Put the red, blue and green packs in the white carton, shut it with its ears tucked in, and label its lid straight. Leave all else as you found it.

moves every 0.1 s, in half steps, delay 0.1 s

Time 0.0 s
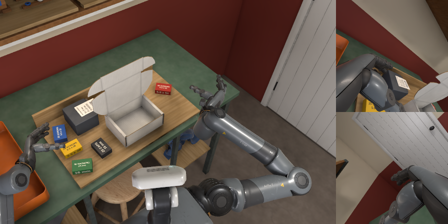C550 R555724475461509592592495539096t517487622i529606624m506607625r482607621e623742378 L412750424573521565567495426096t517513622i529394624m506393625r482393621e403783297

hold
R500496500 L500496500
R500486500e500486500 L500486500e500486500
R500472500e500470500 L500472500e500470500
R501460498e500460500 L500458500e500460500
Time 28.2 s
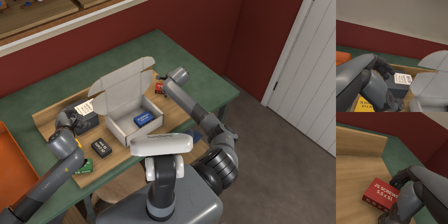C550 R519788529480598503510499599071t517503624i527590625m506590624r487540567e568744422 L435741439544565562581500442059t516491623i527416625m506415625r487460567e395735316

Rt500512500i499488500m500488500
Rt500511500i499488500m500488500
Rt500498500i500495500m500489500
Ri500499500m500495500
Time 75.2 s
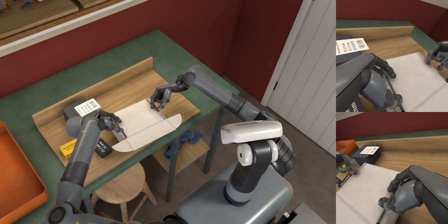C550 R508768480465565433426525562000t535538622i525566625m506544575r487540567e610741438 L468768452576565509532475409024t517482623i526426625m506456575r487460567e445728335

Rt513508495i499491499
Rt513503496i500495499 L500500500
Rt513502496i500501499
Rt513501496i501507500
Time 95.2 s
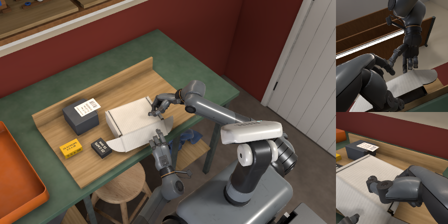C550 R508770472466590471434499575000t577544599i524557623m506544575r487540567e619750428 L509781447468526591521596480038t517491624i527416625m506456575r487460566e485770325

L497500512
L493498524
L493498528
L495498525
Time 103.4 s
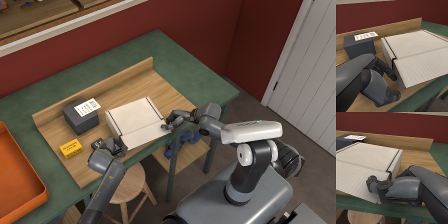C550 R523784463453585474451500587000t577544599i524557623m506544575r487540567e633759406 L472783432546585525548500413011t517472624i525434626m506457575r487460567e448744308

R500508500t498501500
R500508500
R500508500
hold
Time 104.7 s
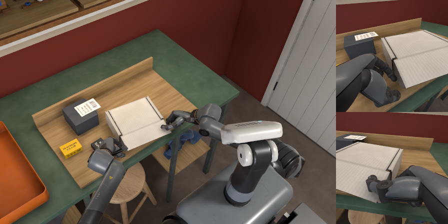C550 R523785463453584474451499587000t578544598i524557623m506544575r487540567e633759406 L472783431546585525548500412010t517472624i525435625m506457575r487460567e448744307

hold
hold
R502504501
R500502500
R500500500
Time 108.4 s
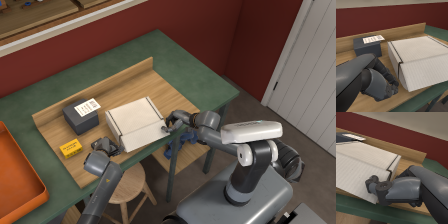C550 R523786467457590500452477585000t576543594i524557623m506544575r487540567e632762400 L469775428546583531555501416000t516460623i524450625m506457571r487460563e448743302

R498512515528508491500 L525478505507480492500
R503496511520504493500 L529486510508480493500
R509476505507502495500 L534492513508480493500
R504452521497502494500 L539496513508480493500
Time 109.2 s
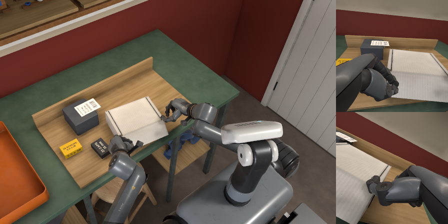C550 R520772478469594511453475584000t573544594i524557623m506544575r487540567e621759416 L483770433541573555578503437000t516460623i524450625m506457569r487459562e465762306

R413460537489500491500 L546504520508480493500
R405470523491502492500 L548506521508480493500
R402476517491502492500 L548508521508480493500t501497499
R399486518491500492500 L541510521508482493500
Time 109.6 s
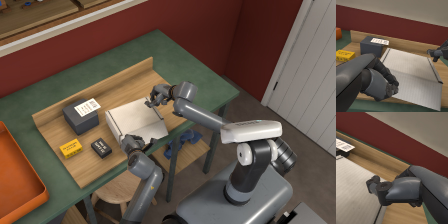C550 R500764485476597502451486586000t573544594i524557623m506544575r487540567e599754430 L493771438535567565587502451000t516460623i524450625m506457569r487459562e478769312

R397496518491500492500 L533516519508482493500
R406508526492500490500 L520518517508484493500
R419520536492502490500 L510518511506488494500t500496499e522508506
R446536529492502493500 L504514505504492498500
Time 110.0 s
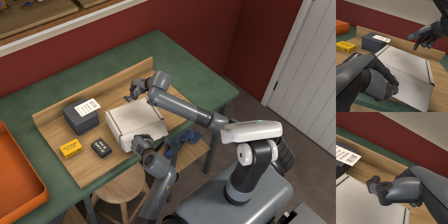C550 R479764490483598494451497587000t573544594i524557623m506544575r487540567e576744435 L499774442530561573593500462000t516461623i524450625m506457569r487459562e487773315

R480550511
R500552500 Lt501497499
R506546497e513516494
R505530496 L500500500
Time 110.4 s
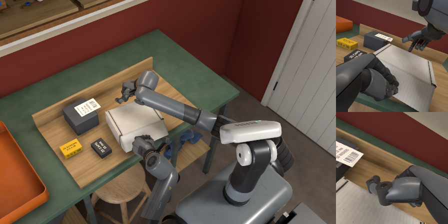C550 R474775492486599491451501587000t573544594i524557623m506544575r487540567e573745433 L499775443528560575594500465000t516460623i524450625m506457569r487459562e487773315

hold
hold
hold
hold
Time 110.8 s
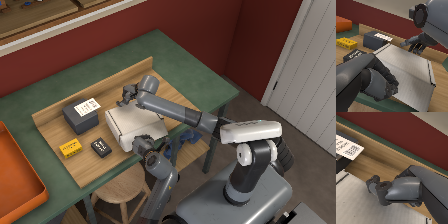C550 R475777492485599492451500587000t573544594i524557623m506544575r487540567e574746433 L499775443528560575594500465000t516461623i524450625m506457569r487459562e487773315

hold
R502500497 L495510504
R504500493 L492522509
R504500493 L492526514
R502498492 L492524514
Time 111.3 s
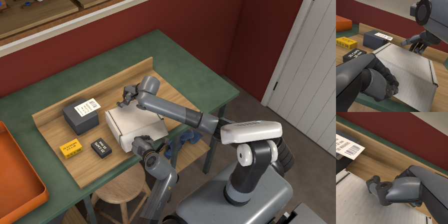C550 R475777491485599492451500587000t573544594i524557623m506544575r487540567e575747433 L498778444528560575594500465000t516461623i524450625m506457569r487459562e487773315

R504500493 L488522516
R503502495 L488526521i500499500
R501504498 L485526526t500496498
R501504498 L485522526t501495498e493494519
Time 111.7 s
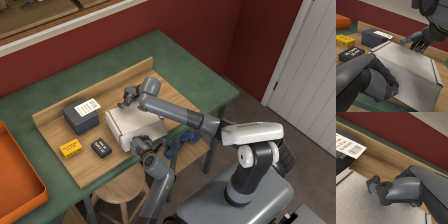C550 R476777489485599492451500587000t573544594i525558623m506544575r487540567e576748433 L496781447528559575593501464000t515463624i523453624m506457569r487459562e487773317

R502504497 L487516522e493492519
R504502493 L488510521e496494519
R505504491 L488508521t501495499e496496519
R504506493 L488506521m500499500
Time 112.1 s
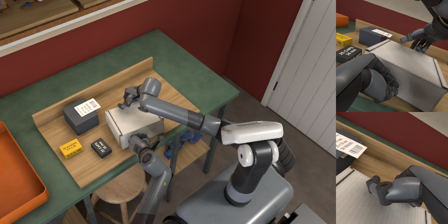C550 R477776488485599492452500587000t573544594i525563625m506544575r487540567e577748432 L494783451528560575593500464000t515463623i523454623m506457569r487459562e486772320

R501506494 L490506517
R502506492 L491504516t501495498i500496501
L495504513t501495498
Lt501496498
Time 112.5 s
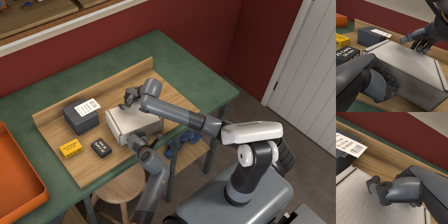C550 R478776487485599493452499588000t573544594i526569626m506544575r487540567e578749432 L493783453528560575594501465000t514464623i523455622m506457568r487459562e486771322

L496504511498500499500
hold
L497504510i500494502
R497508501 L500504504
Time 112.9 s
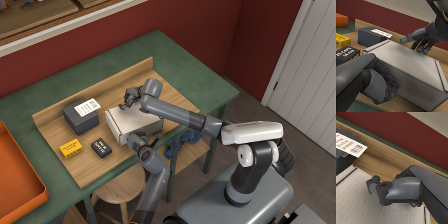C550 R478776487485599493452499588000t573544594i526569626m506544575r487540567e578749432 L493783453527560575594500466000t514464623i523455622m506457568r487459562e486771322

R494508506 L504504498t501496499
R493506508 L506504490
R491502511i499491498 L508502482
R489490519 L514486469t501492498i499505498
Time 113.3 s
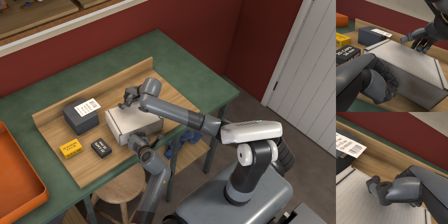C550 R477777489485599492452500588000t573544594i525561624m506543575r487540567e576747433 L494784452528560575594500465000t515461622i524450624m506456569r487459562e487772320

R488472525 L515468458t503478490i498520489e495504469
R497450521 L506446457t500504501i500496501m500500506r500501505e487500474
R509434512 L493428464t501506502e484496484
R520434505 L481424473i501493502e481492496
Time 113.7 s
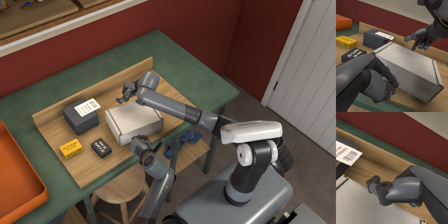C550 R475769494485599492451500587000t573544594i524556623m506544575r487540567e573743436 L496775443528560575594500465000t513459621i524450624m506456572r487459564e485772314

R526446499 L477430484t501503501i500497501e481492505
R524460498 L479448492t501500501i500500501e483494509
R518474497 L486466496t501498500i500502500
R510488499 L494482499i500499500
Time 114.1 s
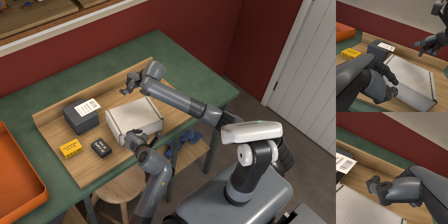C550 R480758493485599492451500587000t573544594i524556623m506544575r487540567e577741438 L491762439528560575594500465000t515463623i524446626m506456575r487460567e482771315

Lt501497500
L500498500
Lt501498500
Lt501494498i499509497 B501500501
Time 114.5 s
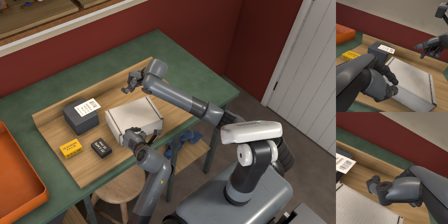C550 R481757493485599492451500587000t573544594i524556623m506544575r487540567e577741438 L491760439528560575594500465000t516460623i524445625m506456575r487460567e481771316

Lt503480491i498523489m500500497r500500498 B509500506
R500500500 Lt505468482i497534478r500500497 B524500516
Lt504475487i498526484m500500497r500500497 B538501527
R489510507 L489508507t505484492i499517490m500500497r500500497 B547502534
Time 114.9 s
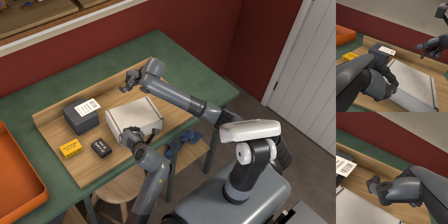C550 R473756495485598492449499586000t573544594i524556623m506544575r487540567e566741445 L484759442525560576595501468000t513452619i523456621m506456572r487460564e476771319

R488508505 Lt504500500i500498501m500500497r500500497 B550502534
Lt503507503i501491505m500500497r500500497 B545501529
Lt503510504i501489506m500500497r500500497 B533501521
Lt503509503m500500497r500500497 B517500511
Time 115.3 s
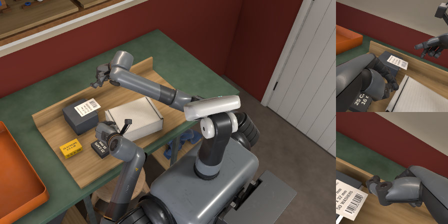C550 R441758502487599489440501580000t573544594i524556623m506544575r487540567e542741459 L457761450519560578597499477000t512451619i523458620m506455569r487460561e464771325

R512492495 L509494496t502508503r500499499
Li501492504m500501499
Lm500501501r500499501
Lt501508502r500500501
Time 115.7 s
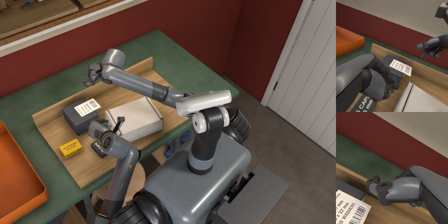C550 R439757502486599490440500580000t573544594i524556623m506544575r487540567e542741460 L456760450517560578598500478000t512452619i523457622m506456567r487459559e464771326

Lr500500501
R497502501 Li501492503m500500501r500500501
Lt501507502r500500501
Li501492503
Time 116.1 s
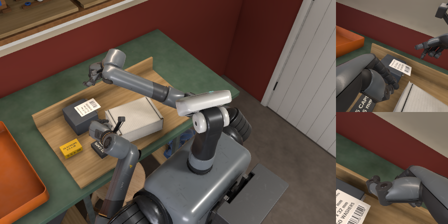C550 R439757502487599490440500580000t573544594i524556623m506544575r487540567e542741460 L456760450517560578598500478000t512454619i523456622m506456568r487459560e464771326

Lt500506501i501491503
Rt499501499
Rt499499501i500503501m500500501
Rt495486514i501516504m500502513 Lt501501501i500499500
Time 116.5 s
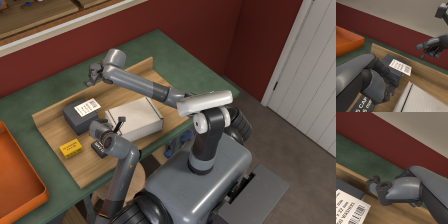C550 R439757502487599490440500580000t572545594i524556623m506544575r487540567e541741460 L456760450517560578598500478000t511459620i524448625m506456569r487459561e464771326

Rt479467527i503534504m500512534 Lt502500501i500501500
Rt460453527i504539501m500542546 Lt503499501
Rt452457515i503533496m500555535 Lt503499501i500502499
Rt465472502m500550515 Lt502499501
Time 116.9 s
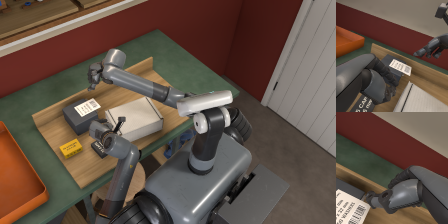C550 R439757502487599490440500580057t545506623i528594627m506567618r487540567e541741460 L456760450517560578598500478000t514460621i524448625m506456569r487459561e464771326

Rm500528502
Rt493495498i501506498m500512499
Lt501499500
hold
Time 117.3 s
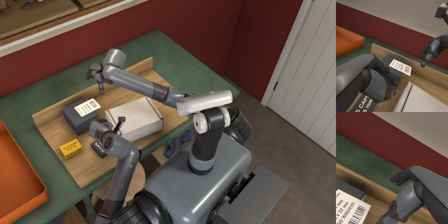C550 R439757502487599490440500580096t518487622i529603624m506606624r487540567e541741460 L456760450517560578598500478000t515459622i524449624m506456569r487459561e464771326

Rt499509502i500498501m500497501
R502500501488508500500t499514502i499492501m500491500 L501498503499506502500t501500501i500501500m500500502r500500501
R505502503477518500500t499517501i499488501m500488500 L502496508495514504500t501502501i500498500m500500504r500501504
R506504501471522502500t500513500i499488500m500489500 L501496510493516505500t501504501i501496500m500500506r500501505
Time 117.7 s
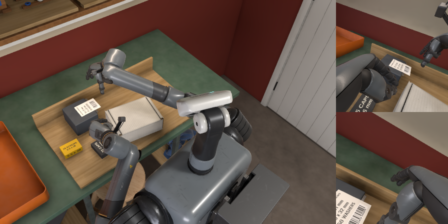C550 R439757502486598484443505582086t517497624i528599625m506601625r487540567e540741460 L456760451519561577597501475000t515459622i524448625m506456570r487459561e462770326

R508504502469524501500t500511500i499490500m500488500 L501496510494516503500i500496501r500501505
R510504499470524499500t500512500i499489500m500488500 L504496509495516504500i500497501
R513504494470522499500t500515500i499489500m500488500 L504496509494518506500r500500501
R517506491469522501500t500514500i499490500m500488500 L504496509494518506500
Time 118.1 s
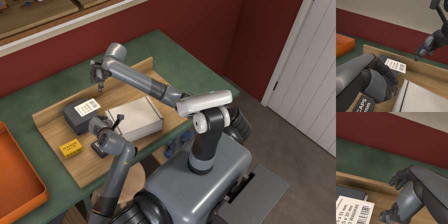C550 R441758501481592465459525588056t517512624i527585625m506586625r487540567e537741459 L457759453526565571593503463000t516463623i524444626m506456575r487460567e457767328

R517510491471522502500i499489500m500488500 L503494511495516504500t501501501
R518512489472522500500t500501500i499489500m500488500 L503496511495516504500
R520510486470522499500t500502500i499494500m500495500 L503496511494516506500i500500499
R520512486470522499500t500498500m500499500 L503494511494516506500
